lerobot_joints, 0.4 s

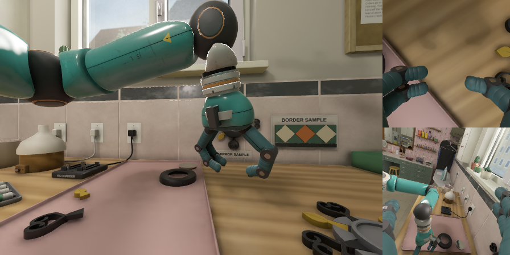R joints 83 62 17 94 130 -85 56, 427 -204 1333, 5 100 -7, 95 -2 32, 126, tips 0 -75 146, 12 74 147, -12 74 147. L joints 105 38 -62 114 -106 91 -31, 447 -43 920, 26 -19 -95, -61 -79 -1, 45, tips 0 32 130, 12 -30 131, -12 -30 131. Torso joints 402. Base. Head 6 0. Camera 188 10 1002, 99 11 0, 11 -99 0
{"right_j1.pos": 83.4, "right_j2.pos": 61.5, "right_j3.pos": 17.0, "right_j4.pos": 94.1, "right_j5.pos": 129.9, "right_j6.pos": -85.2, "right_j7.pos": 55.7, "right_grip.pos": 100, "right_thumb_x.pos": 0.0, "right_thumb_y.pos": -74.9, "right_thumb_z.pos": 145.6, "right_index_x.pos": 11.5, "right_index_y.pos": 73.6, "right_index_z.pos": 146.7, "right_middle_x.pos": -11.5, "right_middle_y.pos": 73.6, "right_middle_z.pos": 146.7, "left_j1.pos": 104.8, "left_j2.pos": 38.3, "left_j3.pos": -62.2, "left_j4.pos": 114.5, "left_j5.pos": -106.2, "left_j6.pos": 91.0, "left_j7.pos": -31.0, "left_grip.pos": 35, "left_thumb_x.pos": 0.0, "left_thumb_y.pos": 31.6, "left_thumb_z.pos": 129.8, "left_index_x.pos": 11.5, "left_index_y.pos": -30.0, "left_index_z.pos": 130.9, "left_middle_x.pos": -11.5, "left_middle_y.pos": -30.0, "left_middle_z.pos": 130.8, "t1.pos": 402.2, "forward.pos": 0.0, "left.pos": 0.0, "turn_left.pos": 0.0, "pan.pos": 6.4, "tilt.pos": 0.0}

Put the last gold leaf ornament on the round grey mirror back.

{"right_j1.pos": 83.5, "right_j2.pos": 61.5, "right_j3.pos": 17.0, "right_j4.pos": 94.1, "right_j5.pos": 129.9, "right_j6.pos": -85.2, "right_j7.pos": 55.7, "right_grip.pos": 100, "right_thumb_x.pos": 0.0, "right_thumb_y.pos": -74.9, "right_thumb_z.pos": 145.6, "right_index_x.pos": 11.5, "right_index_y.pos": 73.6, "right_index_z.pos": 146.8, "right_middle_x.pos": -11.5, "right_middle_y.pos": 73.6, "right_middle_z.pos": 146.8, "left_j1.pos": 102.2, "left_j2.pos": 55.0, "left_j3.pos": -61.8, "left_j4.pos": 126.0, "left_j5.pos": -103.1, "left_j6.pos": 89.4, "left_j7.pos": -62.6, "left_grip.pos": 35, "left_thumb_x.pos": 0.0, "left_thumb_y.pos": 31.6, "left_thumb_z.pos": 129.9, "left_index_x.pos": 11.5, "left_index_y.pos": -30.0, "left_index_z.pos": 130.9, "left_middle_x.pos": -11.5, "left_middle_y.pos": -30.1, "left_middle_z.pos": 130.7, "t1.pos": 402.2, "forward.pos": 0.0, "left.pos": -0.2, "turn_left.pos": 0.0, "pan.pos": 6.4, "tilt.pos": 0.0}
